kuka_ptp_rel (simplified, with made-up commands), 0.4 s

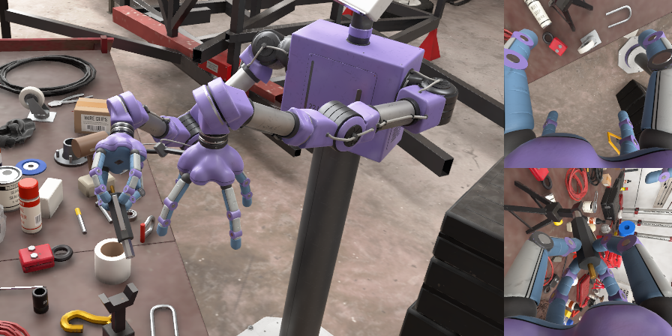R joints 26 27 102 82 -81 46, 744 -266 467, 73 53 -44, 67 -42 61, 35, tips 0 -29 177, 25 -1 178, 0 25 177, -25 -1 178. L joints 87 -22 28 113 154 -157, 737 -14 542, 0 0 -100, -38 -93 0, 195, tips 0 110 179, 110 0 179, 0 -110 179, -110 0 179. Camera 1694 572 1359, -76 -39 -52, -51 85 11

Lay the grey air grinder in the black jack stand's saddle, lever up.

R: PTP_REL {A1 2.87, A2 -5.10, A3 -14.33, A4 13.98, A5 10.25, A6 -25.61}
R: GRIP(20.2)
L: PTP_REL {A1 -0.03, A2 0.02, A3 0.06, A4 -0.07, A5 0.07, A6 -0.08}
